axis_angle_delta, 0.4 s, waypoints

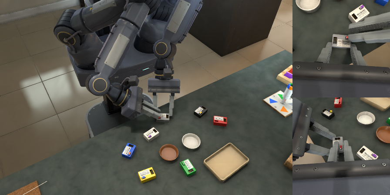R 479 -36 46, 37 73 -57, 89 -46 0, 10. L 463 0 16, 54 -28 -79, -45 -89 0, 44. Camera 987 -296 696, -64 28 -71, 41 91 -1

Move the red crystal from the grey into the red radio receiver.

right position: 0.2 0.7 -1.2; rotation: -0.53 -0.84 0.05 0.4
left position: 0.0 -0.1 0.0; rotation: 0.97 -0.24 0.01 0.4; gripper: 3.4
